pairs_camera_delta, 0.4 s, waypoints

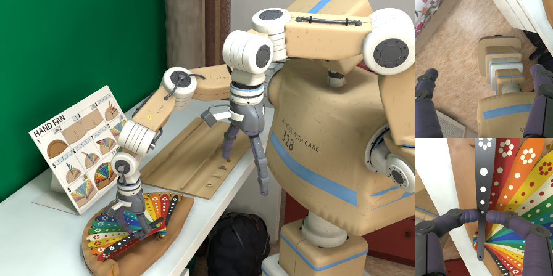R -200 264 1389, 0 89 46, -79 -28 55, 8, tips 0 -14 132, 0 10 130. L 71 61 994, 0 89 46, -44 -41 80, 126, tips 0 75 146, 0 -74 147. Base. Camera 1678, 0 -89 -46

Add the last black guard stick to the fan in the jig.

R: position x=+5 y=+7 z=-1 rotation rx=+0.0 ry=-0.5 rz=-0.3 grip=-8 thumb thumb_x=+0 thumb_y=+7 thumb_z=-5 index index_x=+0 index_y=-9 index_z=-5 | L: position x=+0 y=+0 z=+0
